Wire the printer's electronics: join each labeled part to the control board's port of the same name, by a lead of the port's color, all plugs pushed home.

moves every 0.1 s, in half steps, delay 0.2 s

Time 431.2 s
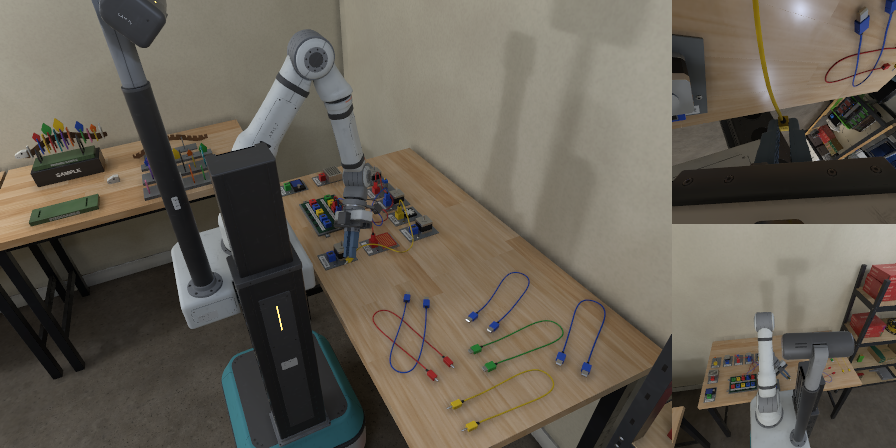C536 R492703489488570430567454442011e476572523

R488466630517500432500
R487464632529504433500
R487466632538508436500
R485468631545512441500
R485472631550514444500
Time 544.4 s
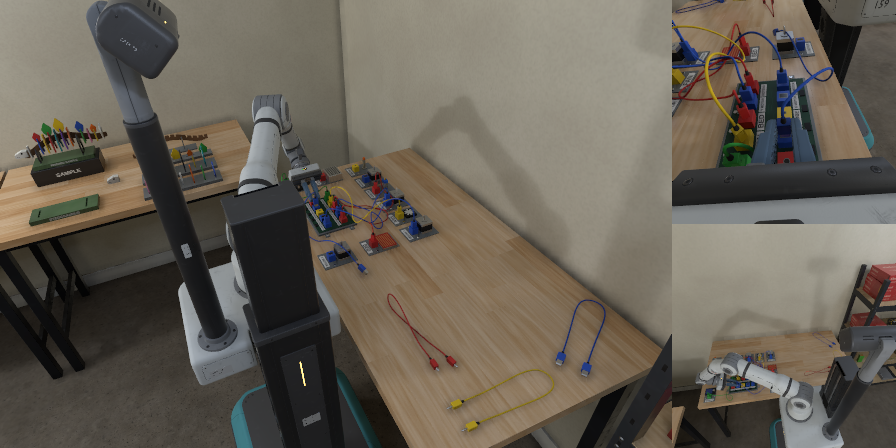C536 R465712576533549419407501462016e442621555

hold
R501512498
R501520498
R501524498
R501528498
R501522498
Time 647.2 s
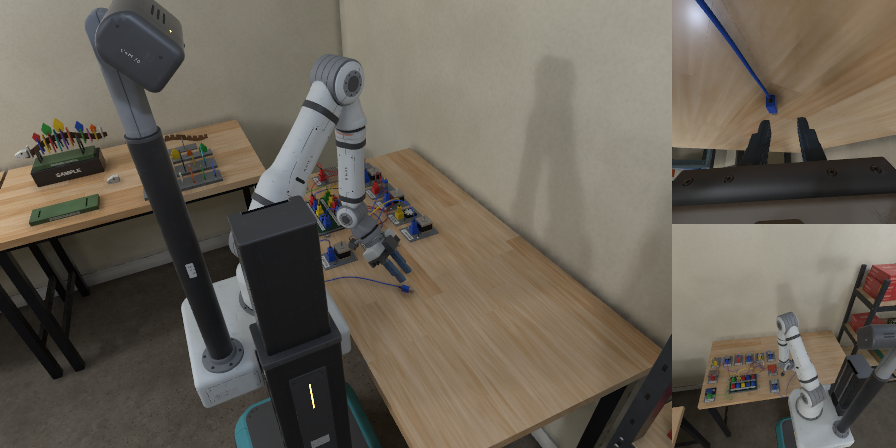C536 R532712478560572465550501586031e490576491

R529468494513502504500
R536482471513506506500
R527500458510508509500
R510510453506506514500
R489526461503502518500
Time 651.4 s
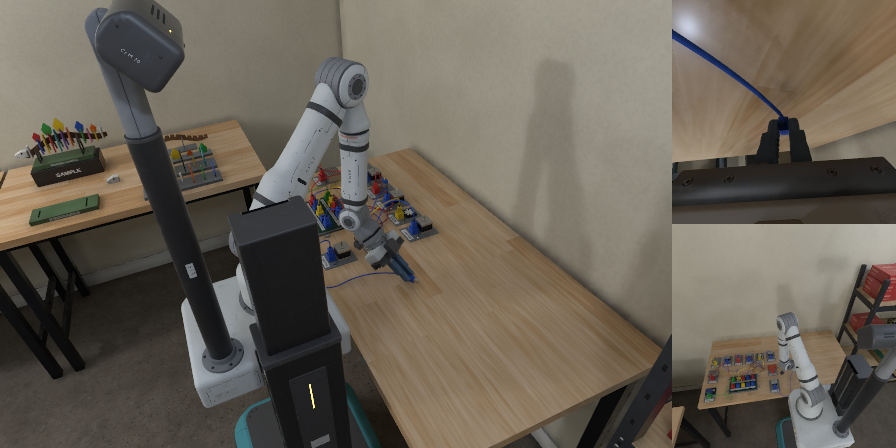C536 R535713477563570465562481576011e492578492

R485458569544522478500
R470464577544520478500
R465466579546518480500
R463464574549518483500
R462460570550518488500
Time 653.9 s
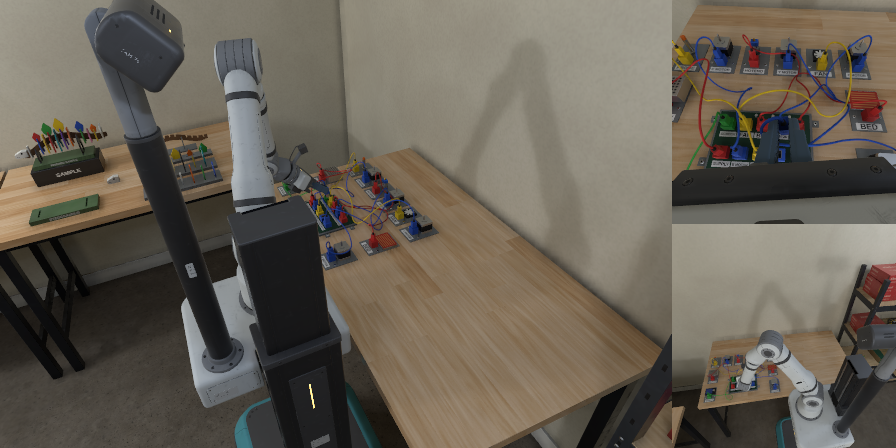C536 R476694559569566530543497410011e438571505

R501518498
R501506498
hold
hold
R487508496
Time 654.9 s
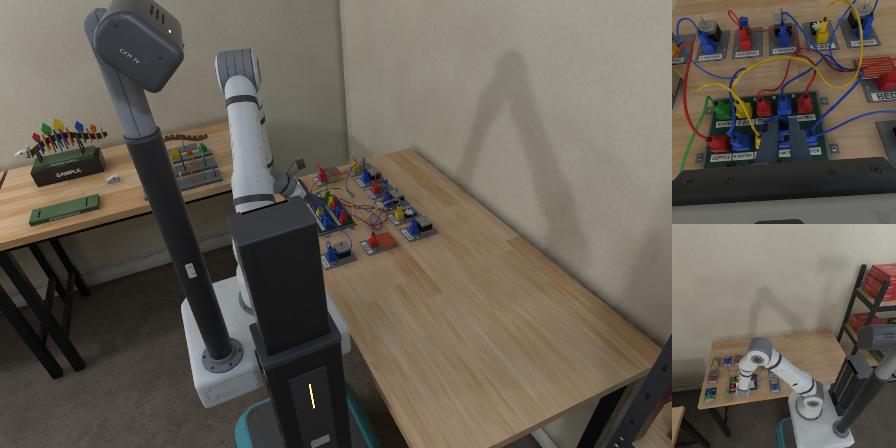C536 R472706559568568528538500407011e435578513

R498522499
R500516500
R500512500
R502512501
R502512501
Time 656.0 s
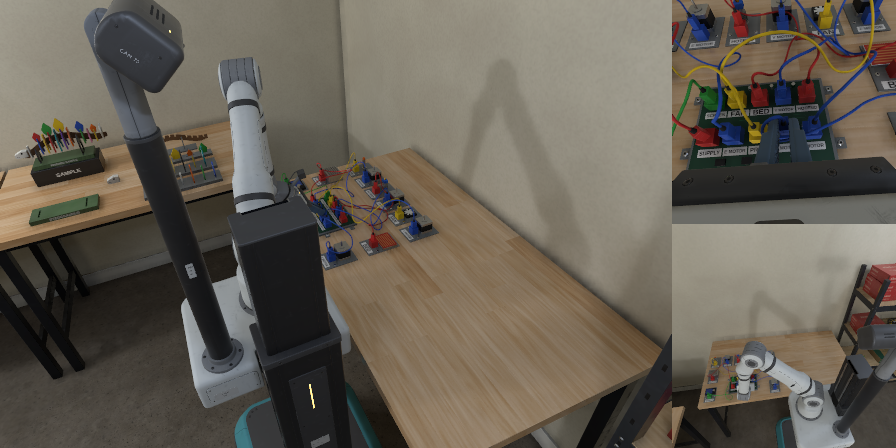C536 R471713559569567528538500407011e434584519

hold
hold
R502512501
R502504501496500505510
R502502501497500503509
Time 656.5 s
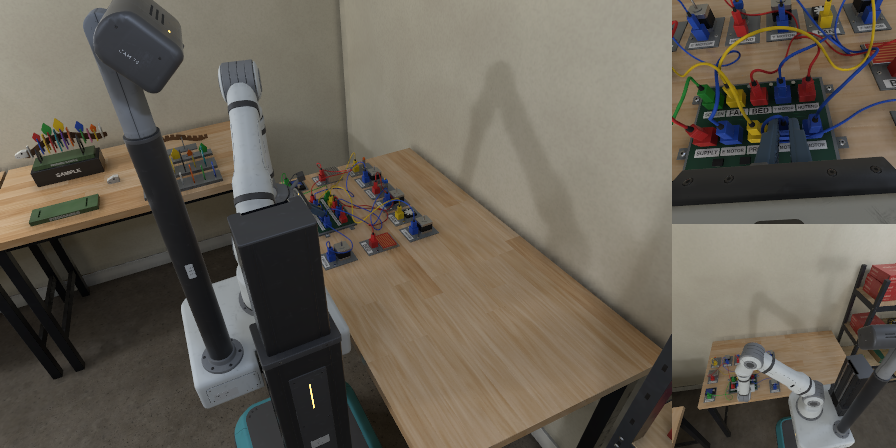C536 R471714559570566529538500407011e433585520

hold
hold
R496496499
R483482495
R468468488
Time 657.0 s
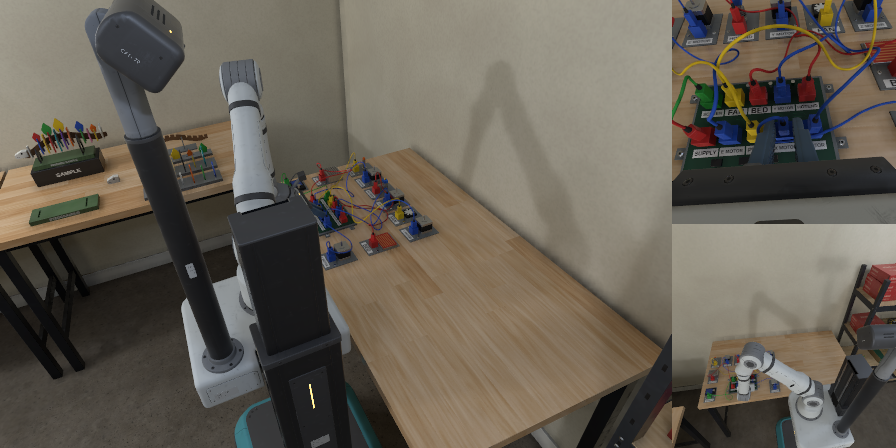C536 R472714559569567528538499407020e434585519

R451452481
R444444477
R453444482
R469448486
R480446483
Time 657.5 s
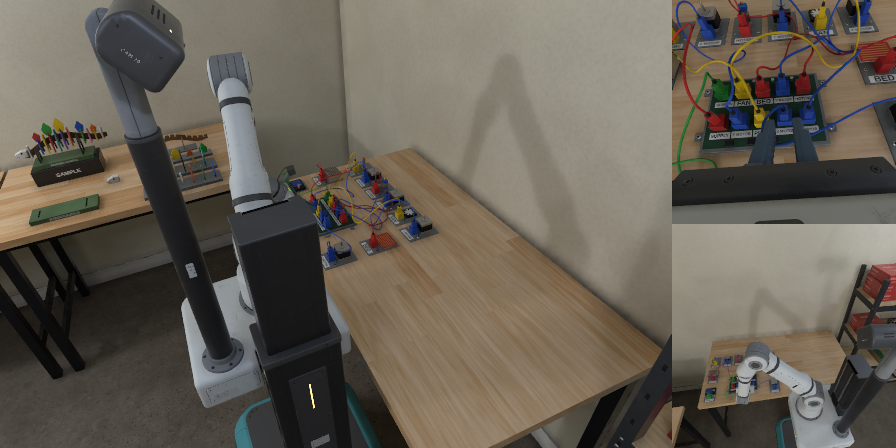C536 R461704555569567528538500407020e428575508

R484438476500498500500
R495442467
R508454459
R516462455
R518464455500502500500
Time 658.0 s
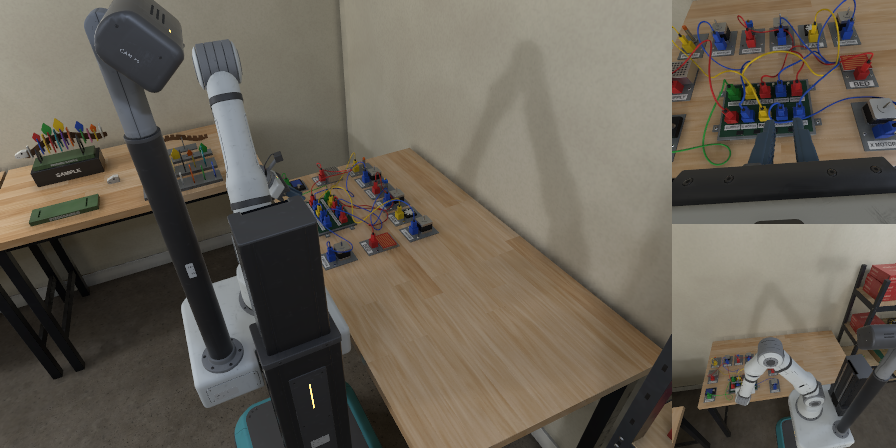C536 R457689549568567529539500408020e429565493

R516468461
R513476471
R507488483
hold
hold
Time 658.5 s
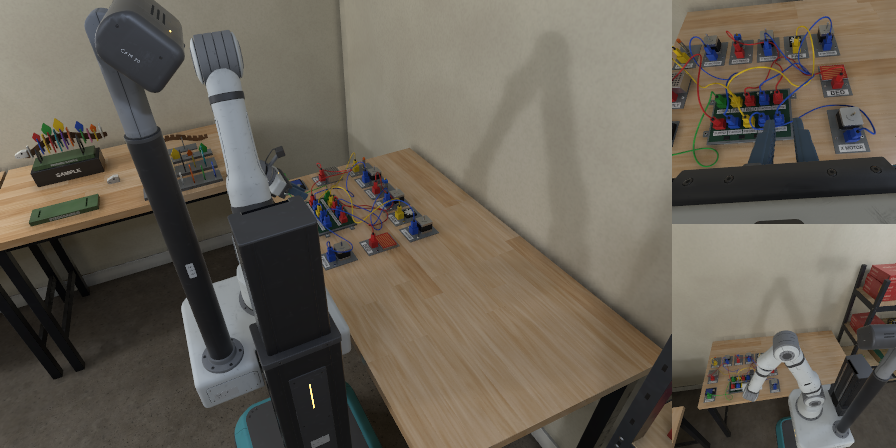C536 R461682539568567528538500408020e433559482

R500500500
hold
hold
hold
hold
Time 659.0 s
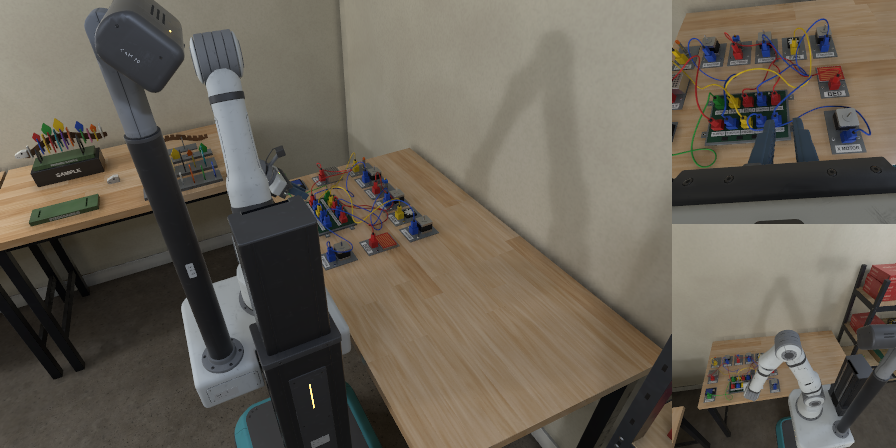C536 R461681538569567528538500407020e433559482

hold
hold
hold
hold
hold
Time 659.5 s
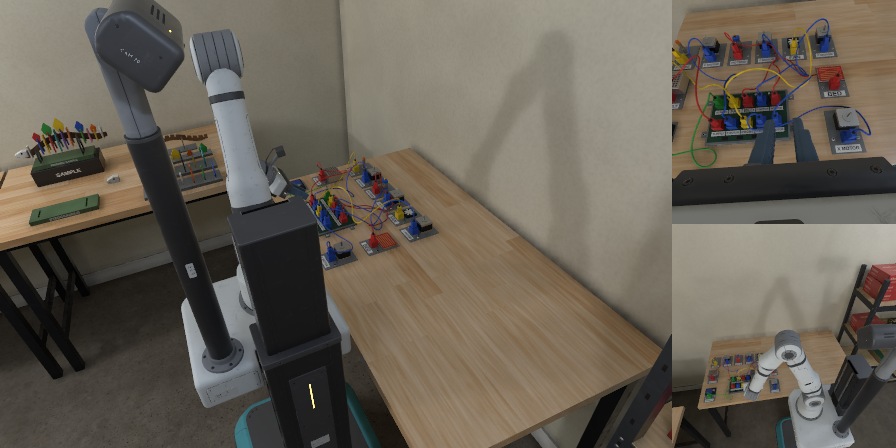C536 R461682538569567528538500407020e433559482

hold
hold
hold
hold
hold
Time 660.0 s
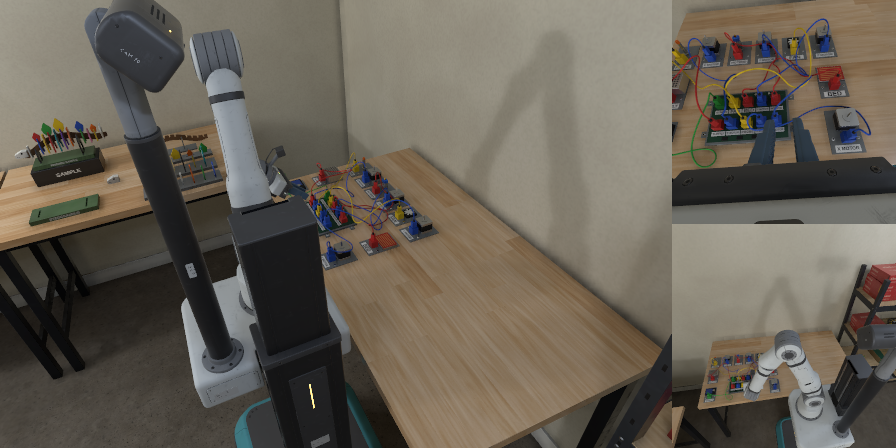C536 R461682538569567528538500407020e433559482

done
